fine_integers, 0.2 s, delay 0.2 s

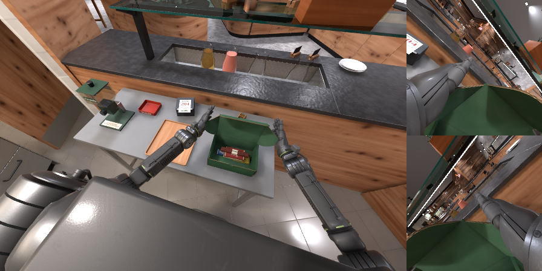R 565 -138 1007, 40 91 -4, 91 -41 -7, 25, tips 47 87 62, 23 121 81, 4 129 85, -15 122 82, -33 103 71. L 561 77 1005, 43 -90 -5, -90 -43 8, 23, tips 46 -87 62, 22 -118 85, 4 -129 86, -15 -122 82, -34 -103 72. Base. Head 17 56. Camera 121 21 1502, 53 17 -83, 30 -95 0
56528,-13784,100703,-15681,-9404,-14315,2502,4667,8702,6229,2278,12057,8138,399,12872,8520,-1480,12206,8163,-3313,10299,7124,56100,7695,100531,15905,-9170,14413,2332,4609,-8743,6225,2246,-11797,8467,353,-12872,8569,-1461,-12168,8188,-3364,-10304,7152,0,0,0,3048,9742

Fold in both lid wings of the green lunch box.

54072,-10591,99342,-16346,-8675,-15002,2552,4738,8736,6235,2286,12059,8135,400,12872,8518,-1480,12215,8153,-3298,10258,7173,53779,4510,99149,16610,-8478,15097,2338,4617,-8738,6227,2281,-12013,8151,410,-12848,8562,-1449,-12159,8138,-3311,-10230,7244,4,-5,-1,3043,9740
